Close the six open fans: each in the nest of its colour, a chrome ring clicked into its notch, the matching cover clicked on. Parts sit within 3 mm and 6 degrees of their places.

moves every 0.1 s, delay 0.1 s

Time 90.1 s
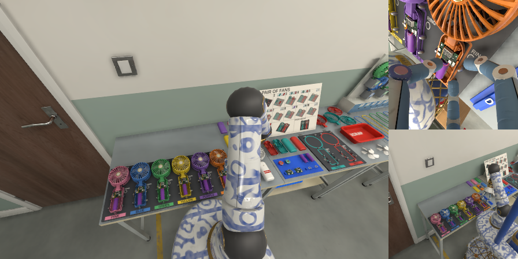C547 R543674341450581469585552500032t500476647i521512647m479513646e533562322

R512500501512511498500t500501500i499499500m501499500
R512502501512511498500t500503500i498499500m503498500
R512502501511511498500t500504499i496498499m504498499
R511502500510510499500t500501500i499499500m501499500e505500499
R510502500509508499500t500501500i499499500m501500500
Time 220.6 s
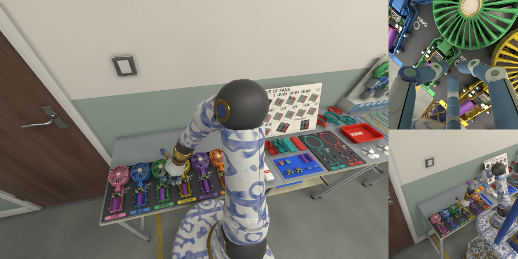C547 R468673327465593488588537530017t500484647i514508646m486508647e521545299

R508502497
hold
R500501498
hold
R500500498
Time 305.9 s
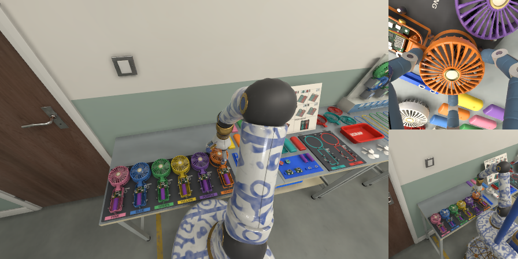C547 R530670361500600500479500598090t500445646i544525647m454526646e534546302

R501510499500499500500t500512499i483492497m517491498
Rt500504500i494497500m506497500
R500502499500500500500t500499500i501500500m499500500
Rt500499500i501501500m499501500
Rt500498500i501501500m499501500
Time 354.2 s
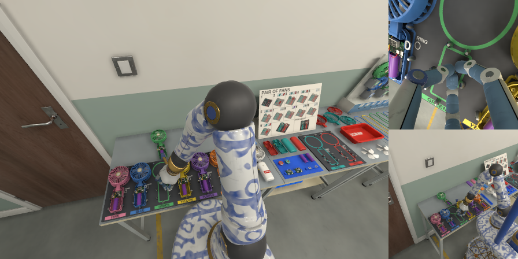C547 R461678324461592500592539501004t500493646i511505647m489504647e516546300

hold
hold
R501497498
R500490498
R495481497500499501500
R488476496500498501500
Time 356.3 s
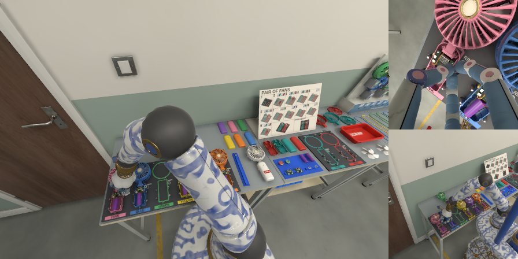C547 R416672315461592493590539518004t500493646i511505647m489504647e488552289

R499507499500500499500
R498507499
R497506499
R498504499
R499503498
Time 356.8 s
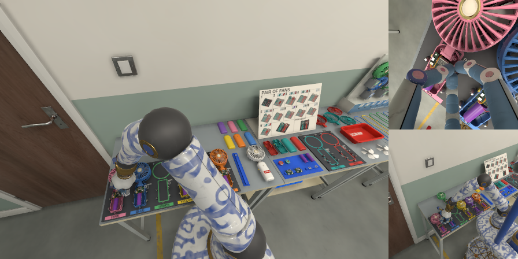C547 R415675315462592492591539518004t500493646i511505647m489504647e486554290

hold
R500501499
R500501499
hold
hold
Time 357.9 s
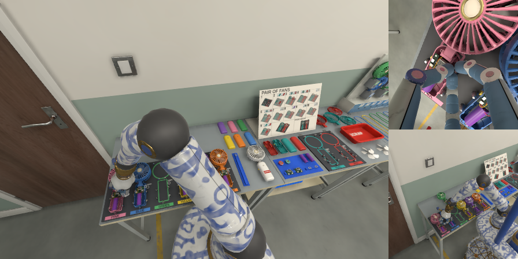C547 R414676315462592492590539518006t500491646i511505647m489505647e485554290

hold
Rt500498500i502501500
Ri501500500
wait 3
R501498499
R502496499
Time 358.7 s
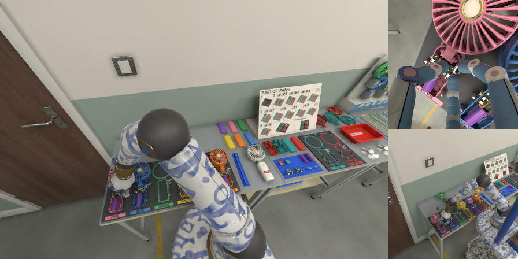C547 R414676315462592492590539518017t500483647i514508647m486508647e485554290

R504496501
R506496502
hold
R502499499
hold
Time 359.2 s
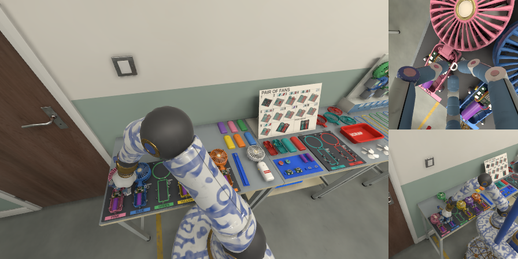C547 R416674316462592493590539518017t500483647i514508647m486508647e487553290

hold
R501500498501500494500
R502499498503500487500
R502500497504500485500
R503501498504501486500
R502504499503501490500
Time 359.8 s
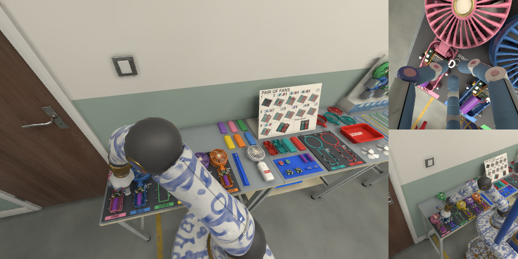C547 R417674315476597495595525519017t500483647i514508647m486508647e481554282

R501505499502500494500
R501506499
R501506499500500499500
R500506498
R500506499
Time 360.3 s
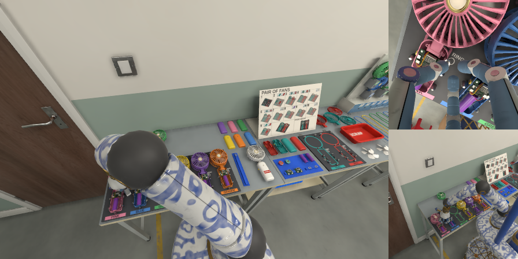C547 R418676316486599498597514519017t500483647i514508647m486508647e476557278

R500506499
R501505499
R501505498
Rt500498501
hold
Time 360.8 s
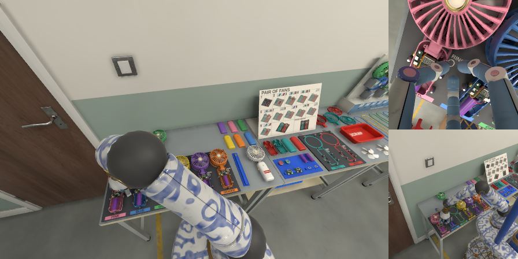C547 R418678316486599498597515519016t500485646i514508647m486508647e475558279

Rt500497502
R501503498
R502499499
R502494499t500497502
R501489498
R500486498t500498499i502501500m498501500
R500481499t500494499i507504500m493504500
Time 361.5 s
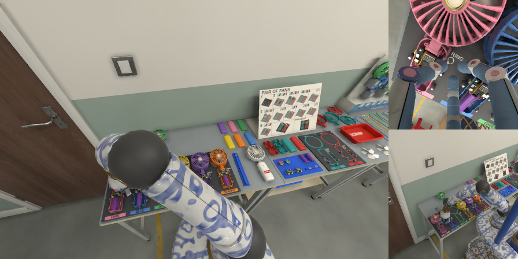C547 R419675315486599498597514519018t500482648i514508647m486508647e477556278

R500476498t500489499i511506500m489506500
R499478498
R500486499t500494500
R500494499
hold
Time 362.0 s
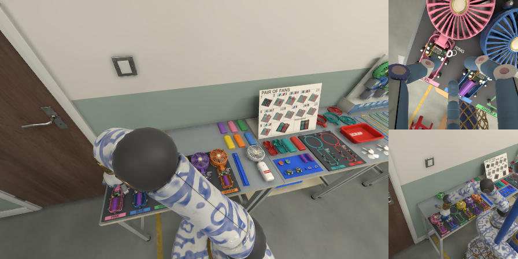C547 R418665316486599498597514519040t500471647i524514647m476514647e481552276

R500500498
hold
B500501500
B500507500
B500517500
B500527501
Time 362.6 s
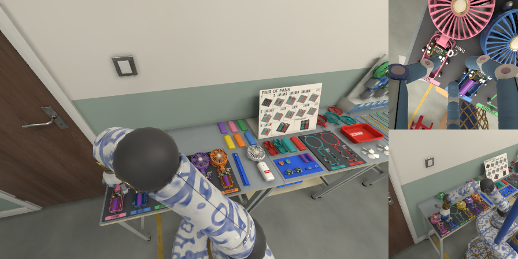C547 R418664315486599498597514519042t500471647i525514647m475514647e481552275

B500534501
B500534501
B500528500
B500519500
hold
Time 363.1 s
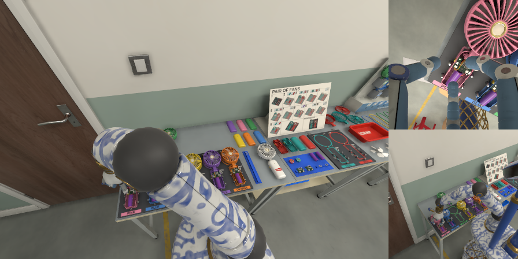C547 R418664315486599498597514519042t500471647i525514647m475514647e482552275

hold
hold
hold
hold
hold
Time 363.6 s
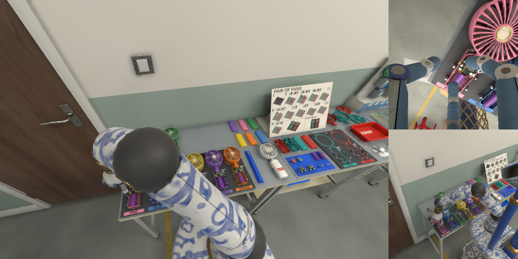C547 R418664315486599498597514519042t500471647i525514647m475514647e482552275

hold
R501501500
R504501506
R508500513500499500500
R514500524500495500500
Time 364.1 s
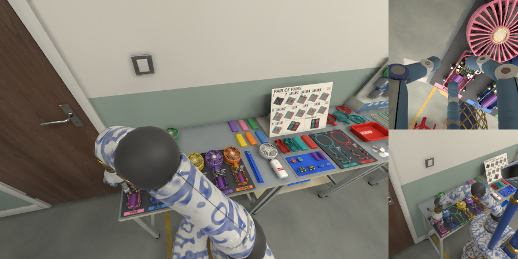C547 R419664318486599498597514519042t500471647i525514647m475514647e482552276

R518501533501491499500t500498500i502502500m498501500
R520502536502486499500t500492500i507504500m493504500
R519501535502483499500t500487500i511507500m488507500
R518501532502482499500t500483500i515509500m485509500
R517501531502482499500t500482500i516509500m484509500
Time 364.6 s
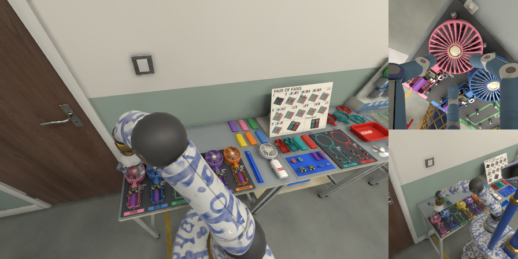C547 R428664336488599496590513542060t500462647i533519647m468519647e484553286

R516501529502481498500t500482500i517510500m483510500
R515501529502481498500t500485500i514508500m486508500
R514501527501482499500
R515501527502481499500
R515501526502481499500
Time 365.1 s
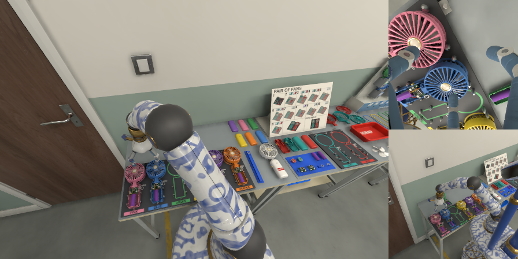C547 R437665352491599495570510571105t500439647i552530647m448530647e487557297

R514501525502482498500
R514501526502482499500
R514501525502481499500
R515501526502481499500
R514501525501482498500
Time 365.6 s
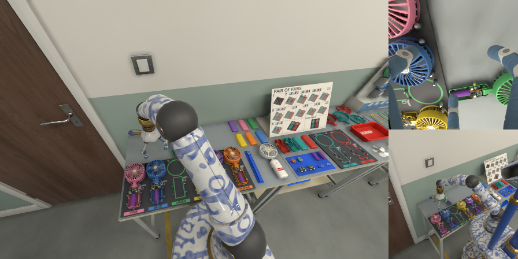C547 R444665367494600496541506591107t500438647i553531647m447531647e489561306

R514501526501482498500
R515501526502481499500
R515500526502481499500
R515500527502482499500
R516502529502482499500
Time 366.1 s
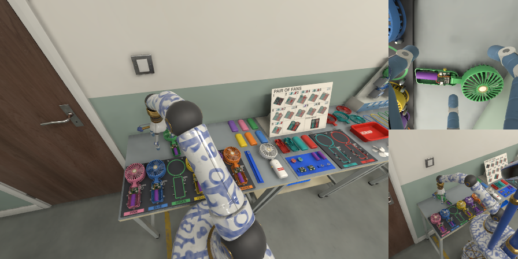C547 R451665383498600497506503600107t500438647i553531647m447531647e493568316

R517502530502482499500
R518502530502482499500
R517504529501483499500
R513507521501487499500
R508509511501491499500
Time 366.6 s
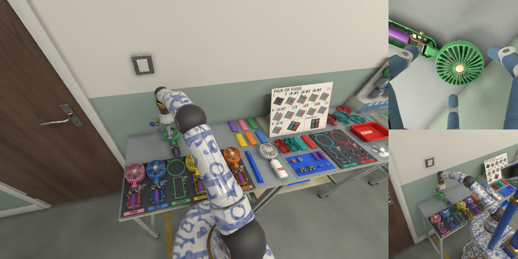C547 R460666400500600498474502596107t500438647i553531647m447531647e497578326

R504506502
R502503499501499500500
hold
hold
R499504498
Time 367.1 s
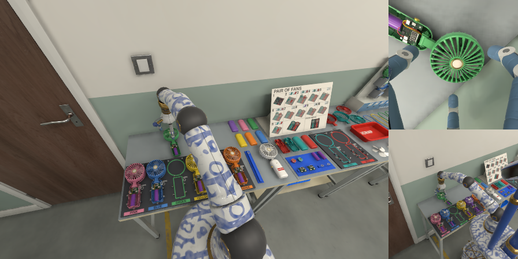C547 R461669403500600499468501595107t500438647i553531647m447531647e497582329

R497509500
R498513501
R500515499501499500500
R501513498
R500510497
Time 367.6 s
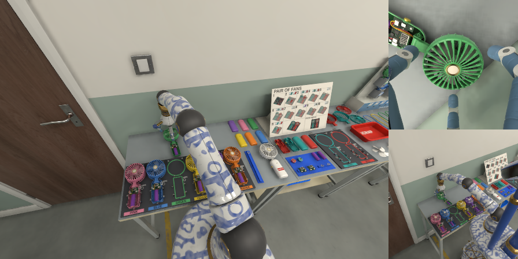C547 R460674404500600500467500595107t500438647i553531647m447531647e496586330

hold
R501502497
hold
Rt500506500i497498500m504498500
hold
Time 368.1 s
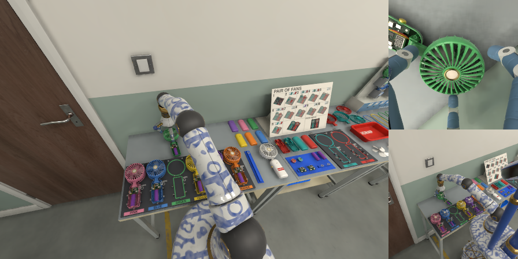C547 R460676404500600500467500595107t500438647i553531647m447531647e496587331

Ri496498500
Ri496498500m504498500
Ri496498500m504498500
Ri496498500m504498500
Rt500502500i496498500m504497500
Rt500503500i496498500m499500500
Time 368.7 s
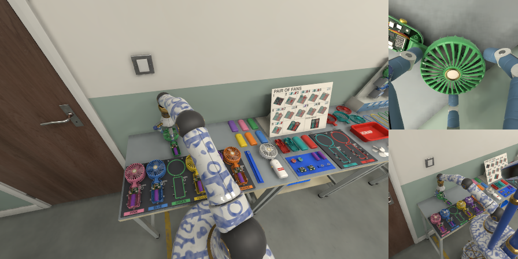C547 R460676404500600500467500595095t500444647i547527647m453528647e496587331

Rt500499500i500500499m500499500
Rt500506499i492495499m509495499
Rt500513499i484490498m519489498
Rt500519498i478487496m524486496
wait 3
R501493496
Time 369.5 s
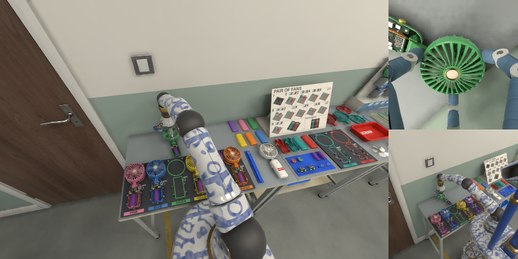C547 R460676404500600500467500595090t500445647i545525646m455527647e496587331

R502484496
R502472494
R503464489500501500500
R506467475500502500500
R510476460500503501500
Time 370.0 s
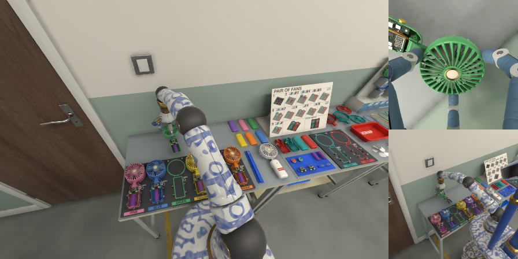C547 R460667403500600500467500595090t500446647i545525646m455527647e497580327

R512487451500503501500
R512496446499504500500
R512500445499504499500
R512501445499504500500
R513500446499503500500
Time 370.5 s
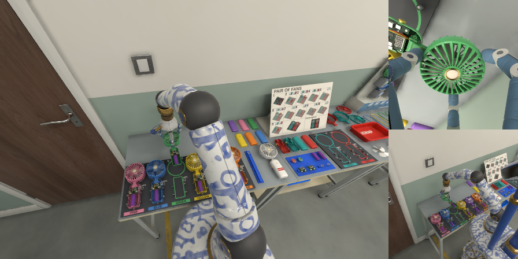C547 R466659377500600501474499596090t500446647i545525646m455527647e503556310

R512502446499503500500
R511507450499503500500
R509513458i478489497m521486496
R505516475499501499500
R502516491
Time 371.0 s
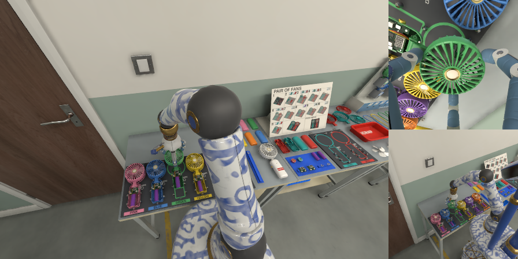C547 R472662351499600501478499598090t500446647i545525646m455527647e508545294

R501510497
hold
hold
R500500499
R500501499
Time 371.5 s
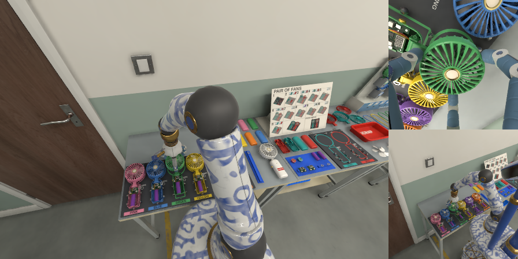C547 R473666349500600500479500598090t500445647i544526646m454526647e507546295

R502505498
R503510498
R502514499
R501516498499500500500
R500514498
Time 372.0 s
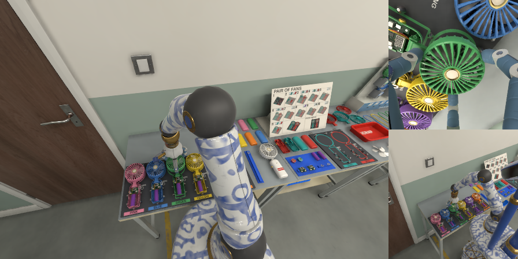C547 R473669348500600500479500598090t500445647i544526646m454526647e506547297

R500510499t500513499i484491498m517490498
R501505499t500504500i495497500m506497500
Rt500499500i501500500m499500500
Rt500499500i501501500m499501500
Rt500498500i501501500m498501500
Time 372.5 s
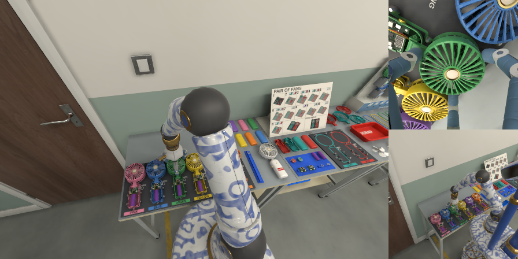C547 R473674348500600499479501598093t500444647i546526647m453527646e504549300

Rt500498500i501501500m498501500
Rt500495500i506504500m495503500
hold
Rt500498500i505503500
Ri502501500
Rt500501500
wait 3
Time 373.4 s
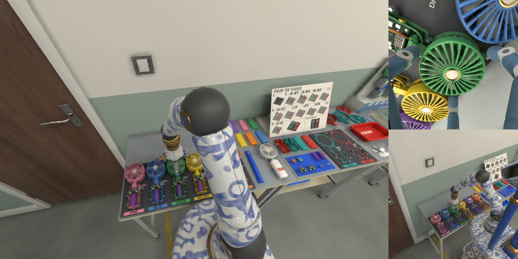C547 R474674348500600499479501598104t500440647i552530647m448530647e504549300

R501493499
R505486499500501500500
R520485502499507501500
R537488506497513502500t500503500i498498500m503499500
R545493509496516503500t500509500i493496500m507496500
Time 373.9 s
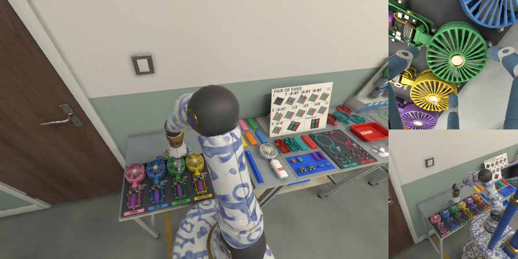C547 R477670349499600499483501599104t500440647i552530647m448530647e508547298

R546498508496517503500t500512500i490494500m511494500
R544500507496518503500i490494500m511494500
R543501507496518502500t500506500i490494500m510494500
R541501507496518502500t500503500i490494500m510494500
R540501507496518503500t500505500i490494500m510494500
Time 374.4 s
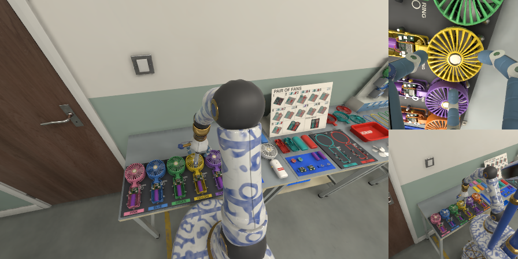C547 R503668355492599492519510598077t500452647i540523647m461523647e519545300

R540501507496518503500t500510500i489494500m510494500
R538500507497518502500t500512500i489494500m510494500
R538500506496518502500t500512500i489494500m510494500
R538501505496518503500t500512500i489494500m510494500
R538501506496518503500t500512500i489494500m511494500
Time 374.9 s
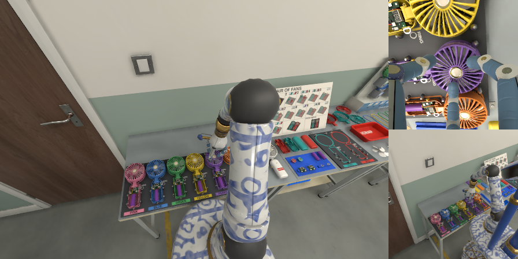C547 R524668359483598489550519585045t500466647i525514647m475514647e528547304

R538501506496518502500t500512500i493496500m509495500
R538501506496518502500t500512500i495497500m505497500
R538501506497518503500t500505500i497498500m503498500
R538500506497518503500t500505500
R540500506496518502500t500504498i493496497m507496497
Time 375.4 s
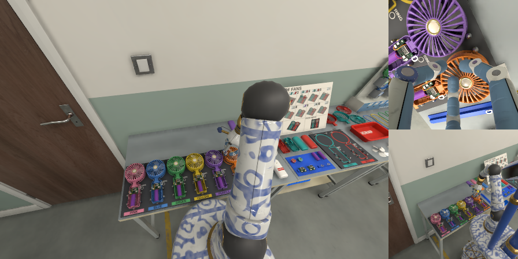C547 R544668364473596489574528561020t500481647i516509647m485509647e537551310

R540501507496517502500t500502500i499499500m501499500
R541501507497517503500
R544501507497518503500
R544501507496518502500
R544505507496517502500m499501500
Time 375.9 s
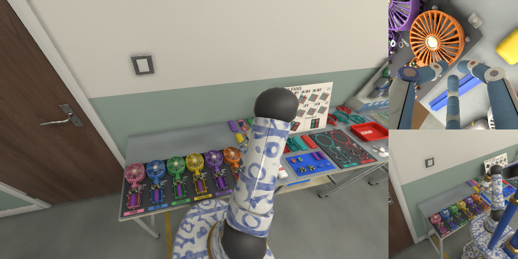C547 R566668369465593492588536532016t500483647i514508647m486508647e548559316

R542510507497515502500
R527514504498510501500
R511516501500505500500
R502510499
hold
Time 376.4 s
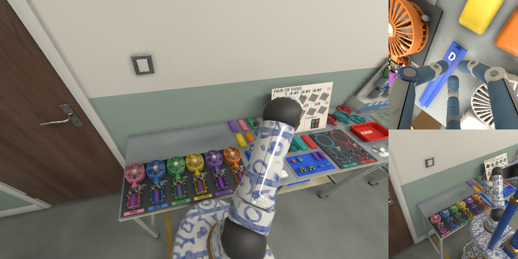C547 R581674372461592495591539512017t500483647i514508647m486508647e559569322

hold
hold
R499501498
R497502499
R495502499
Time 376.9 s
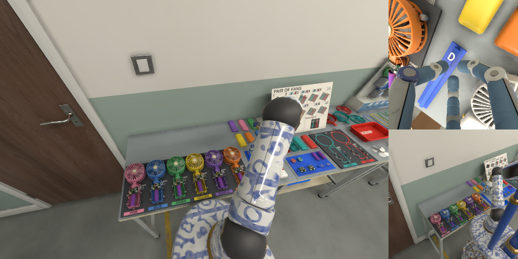C547 R580674372462592495591539512017t500483647i514508647m486508647e559569322

R495501499
R495501499
R495502499
R495502500
R495501500
